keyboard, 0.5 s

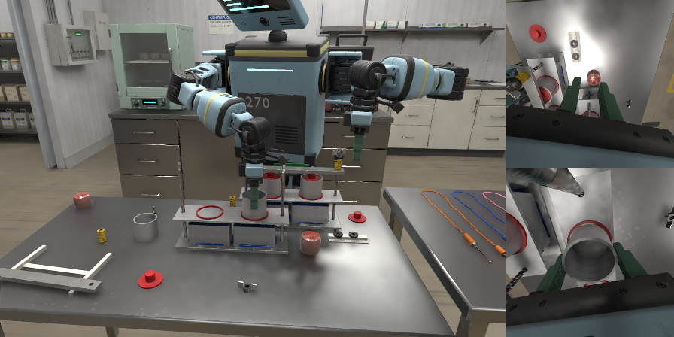R 4 432 894, -1 100 0, -1 0 -100, 72. L 285 281 858, -1 100 0, -35 0 -94, 29. Base. Camera 587, 0 35 94, 100 0 0

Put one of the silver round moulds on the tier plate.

R> f1 z13
